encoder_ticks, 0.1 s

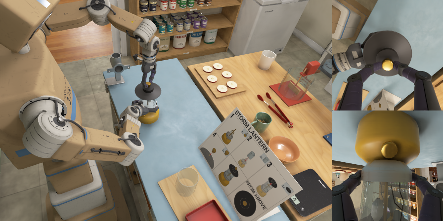R joints 46 4 -96 69 8 -30 -28, 467 97 89, 62 58 -53, -69 73 0, 93, tips 0 -57 147, 0 53 146. L joints 103 -6 -117 55 -73 26 7, 472 98 242, 0 0 -100, 82 58 0, 18, tips 0 18 145, 0 -17 145. Torso joints 694. Base. Camera 100 -731 1059, 34 58 -74, 90 -43 8
2572,2090,959,2832,2133,1709,1731,93,0,-57,147,0,53,146,3221,1982,713,2675,1214,2349,2128,18,0,18,145,0,-17,145,694,0,0,2048

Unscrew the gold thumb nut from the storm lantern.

2572,2091,959,2833,2133,1708,1730,78,0,-43,148,0,34,146,3222,1982,711,2678,1217,2350,2472,3,0,-10,131,0,24,120,694,0,0,2048
